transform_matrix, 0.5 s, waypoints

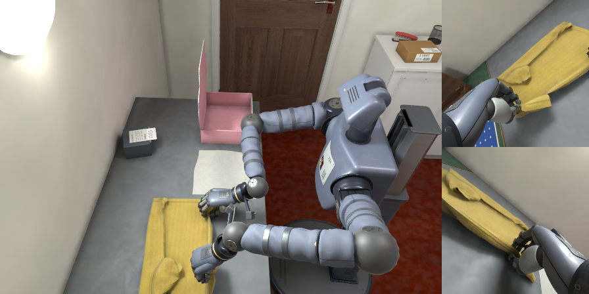R 523 155 820, 34 3 -94, 94 8 34, 12, tips 16 37 122, 21 63 124, 4 66 125, -12 63 122, -28 66 109. L 487 405 915, -16 -2 -99, -98 -8 16, 0, tips 15 -46 122, 21 -58 126, 4 -52 123, -12 -51 122, -27 -53 109. Base. Camera 412 864 1879, 7 -71 -70, -99 -11 1
right matrix: -0.082 0.937 0.339 0.523 0.997 0.077 0.029 0.155 0.001 0.340 -0.940 0.820; gripper: 0.012; thumb: 0.016 0.037 0.122; index: 0.021 0.063 0.124; middle: 0.004 0.066 0.125; ring: -0.012 0.063 0.122; little: -0.028 0.066 0.109
left matrix: 0.086 -0.983 -0.160 0.487 -0.996 -0.084 -0.017 0.405 0.004 0.161 -0.987 0.915; gripper: 0.000; thumb: 0.015 -0.046 0.122; index: 0.021 -0.058 0.126; middle: 0.004 -0.052 0.123; ring: -0.012 -0.051 0.122; little: -0.027 -0.053 0.109
base: 0.000 0.000 0.000

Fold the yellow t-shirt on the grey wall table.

right matrix: -0.082 0.937 0.339 0.524 0.997 0.077 0.028 0.151 0.000 0.340 -0.940 0.820; gripper: 0.017; thumb: 0.015 0.033 0.124; index: 0.021 0.062 0.125; middle: 0.004 0.064 0.126; little: -0.028 0.064 0.109
left matrix: 0.086 -0.983 -0.160 0.487 -0.996 -0.084 -0.017 0.405 0.003 0.161 -0.987 0.915; thumb: 0.016 -0.055 0.117; index: 0.020 -0.047 0.122; middle: 0.004 -0.051 0.123; ring: -0.012 -0.052 0.122
